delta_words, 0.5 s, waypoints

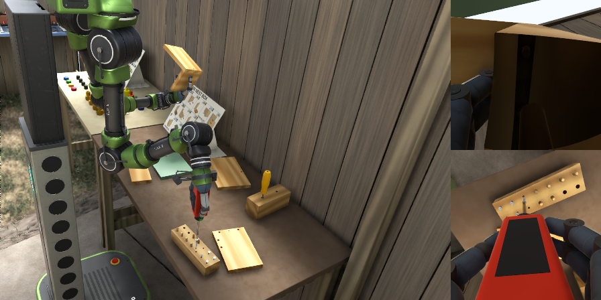R -4 708 898, 2 100 2, -33 -1 94, 35, tips 0 -27 144, 12 25 145, -12 25 146. L -122 560 1730, 46 -88 -11, 64 41 -65, 11, tips 0 12 144, 12 -16 146, -12 -16 146. Base. Camera 1781, 5 48 88, 99 -11 0

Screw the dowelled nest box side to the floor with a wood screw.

R right 25 up 47 away 62 tipaway 4 ccw 9 tipright 2 close 15t500542477i500468487m500466485 L up 1 close 11t500463473i500533481m500533482
